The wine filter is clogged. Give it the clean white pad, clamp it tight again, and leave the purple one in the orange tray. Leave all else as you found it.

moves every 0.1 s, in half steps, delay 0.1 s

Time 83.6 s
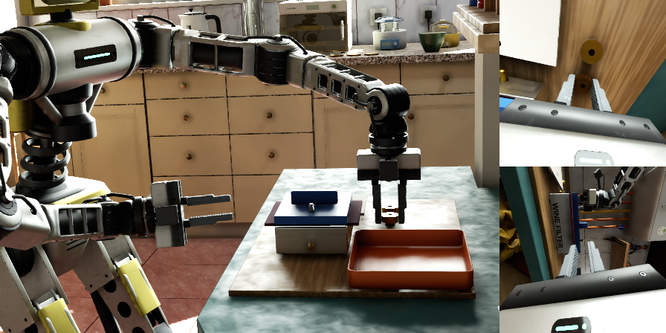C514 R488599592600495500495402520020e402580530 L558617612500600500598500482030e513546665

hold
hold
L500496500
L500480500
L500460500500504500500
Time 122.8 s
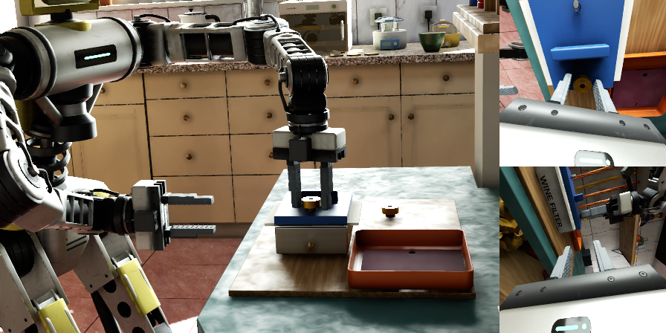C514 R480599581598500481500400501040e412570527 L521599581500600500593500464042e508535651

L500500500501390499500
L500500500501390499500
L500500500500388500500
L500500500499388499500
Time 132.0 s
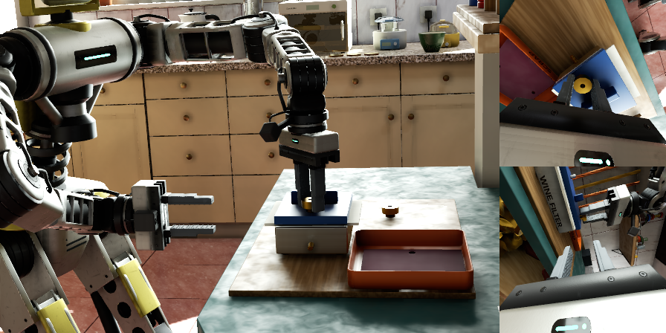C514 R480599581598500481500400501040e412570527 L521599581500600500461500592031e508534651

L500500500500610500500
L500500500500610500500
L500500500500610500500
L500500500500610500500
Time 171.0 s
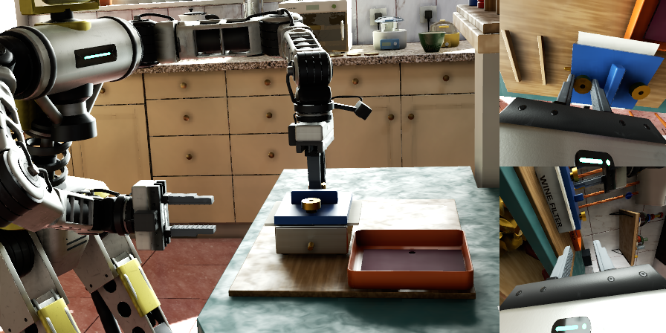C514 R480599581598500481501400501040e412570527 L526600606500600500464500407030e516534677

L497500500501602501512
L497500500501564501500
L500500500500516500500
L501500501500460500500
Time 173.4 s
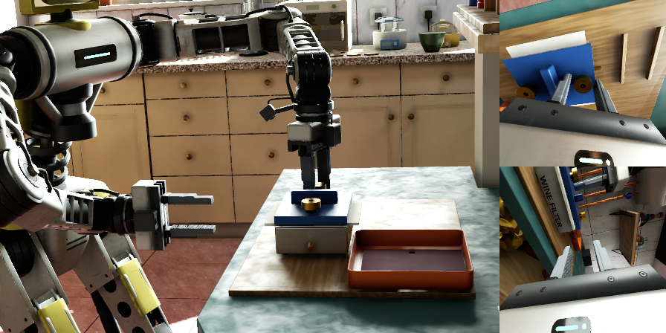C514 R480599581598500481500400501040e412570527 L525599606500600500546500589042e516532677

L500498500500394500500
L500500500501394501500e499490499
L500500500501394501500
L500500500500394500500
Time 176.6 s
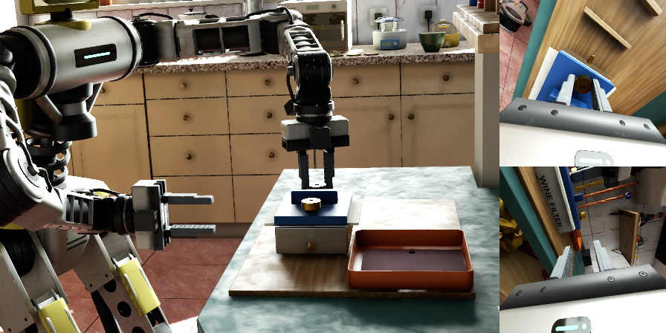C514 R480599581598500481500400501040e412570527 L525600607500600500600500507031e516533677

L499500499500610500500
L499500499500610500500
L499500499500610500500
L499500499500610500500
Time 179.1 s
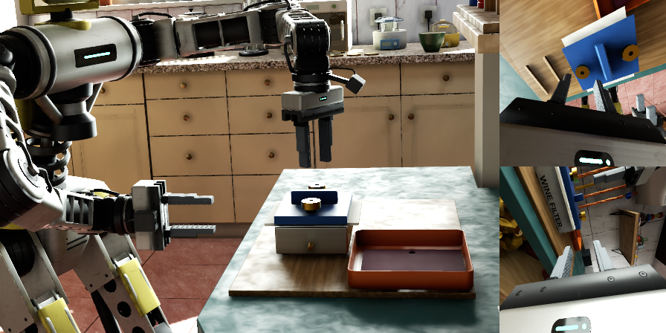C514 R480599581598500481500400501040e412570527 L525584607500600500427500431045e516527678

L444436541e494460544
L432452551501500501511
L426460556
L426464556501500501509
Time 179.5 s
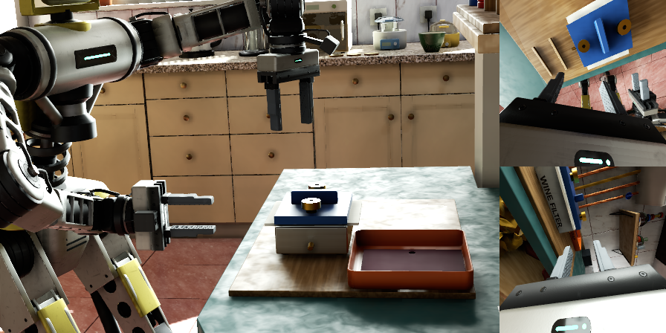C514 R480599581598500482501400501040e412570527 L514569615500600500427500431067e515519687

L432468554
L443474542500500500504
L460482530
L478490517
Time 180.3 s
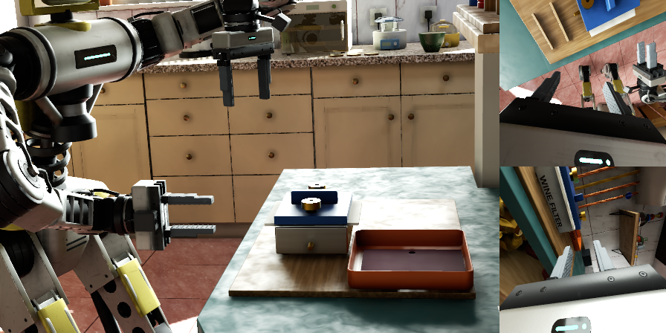C514 R480599581598500481500400501040e412570527 L497561629501600500427500431080e513515699

hold
hold
hold
hold
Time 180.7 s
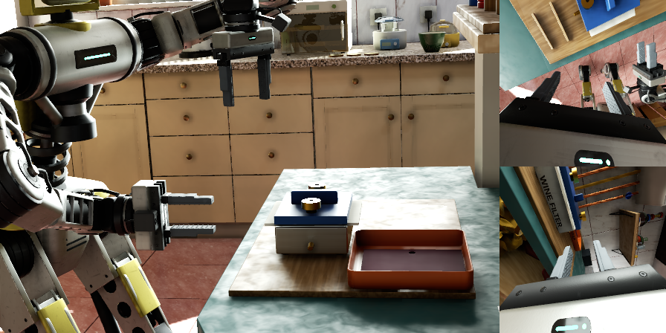C514 R480599581598500481501400501040e412570527 L497561629500600500427500431080e513515699

hold
hold
hold
hold
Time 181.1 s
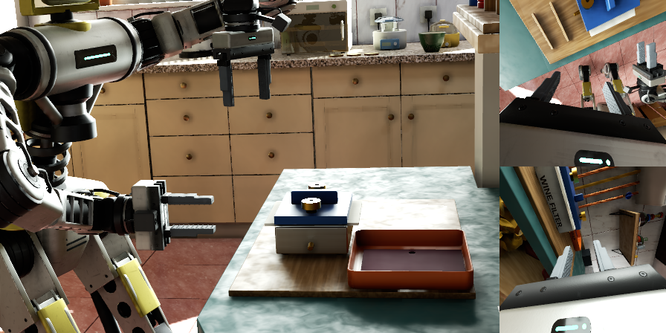C514 R480599581598500481501400501040e412570527 L497561629500600500427500431080e513515699

done
